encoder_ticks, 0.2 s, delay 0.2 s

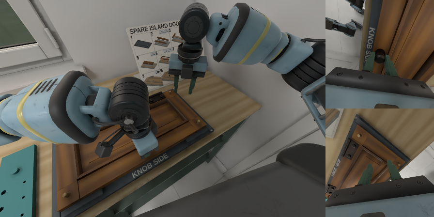R joints 122 41 -78 100 93 -102 87, 520 -200 142, 0 0 -100, -45 -89 0, 42. L joints 118 12 -86 113 -91 93 -155, 375 -15 65, 0 -1 -100, 97 25 0, 28. Torso joints 358. Base. Head -17 49. Camera 206 -23 436, 63 -20 -75, -30 -96 0
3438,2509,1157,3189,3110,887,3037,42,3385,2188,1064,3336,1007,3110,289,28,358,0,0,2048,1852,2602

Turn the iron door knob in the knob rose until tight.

3437,2509,1157,3189,3110,887,3037,42,3387,2186,1063,3338,1004,3112,291,43,358,0,0,2048,1852,2602
